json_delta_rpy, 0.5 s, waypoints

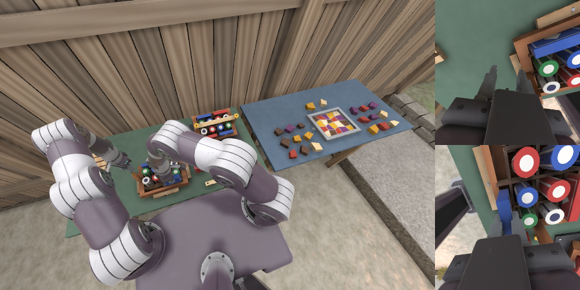R 351 126 105, 0 -1 -100, 100 -1 0, 19. L 478 339 102, -1 0 -100, -53 -85 1, 39. Base. Camera 9 -18 905, 50 -16 -85, -31 -95 0

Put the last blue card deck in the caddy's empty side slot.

{"right": {"position": {"x": 0.9, "y": 0.6, "z": -6.8}, "grip": 0.13}, "left": {"position": {"x": 0.2, "y": 0.1, "z": -0.1}}, "base": {"forward": 0.0, "left": -0.1, "turn_left": 0.0}}
